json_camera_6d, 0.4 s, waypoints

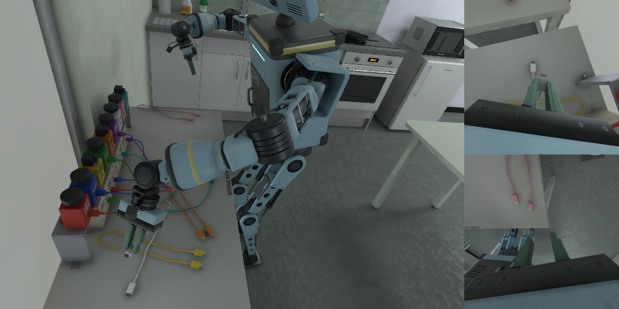R -199 -426 1460, 25 87 43, -17 -39 90, 34. L -264 244 752, -30 94 15, -91 -33 23, 15. Base. Camera 798, 13 -78 -62
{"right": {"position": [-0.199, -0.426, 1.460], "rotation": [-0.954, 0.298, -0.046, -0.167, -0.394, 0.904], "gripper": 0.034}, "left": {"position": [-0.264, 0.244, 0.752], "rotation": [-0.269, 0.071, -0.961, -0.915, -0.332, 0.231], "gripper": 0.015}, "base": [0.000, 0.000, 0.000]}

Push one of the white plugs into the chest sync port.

{"right": {"position": [-0.199, -0.426, 1.461], "rotation": [-0.954, 0.298, -0.046, -0.167, -0.395, 0.904], "gripper": 0.034}, "left": {"position": [-0.249, 0.167, 0.798], "rotation": [-0.444, -0.005, -0.896, -0.804, -0.440, 0.401], "gripper": 0.000}, "base": [0.000, 0.000, 0.000]}
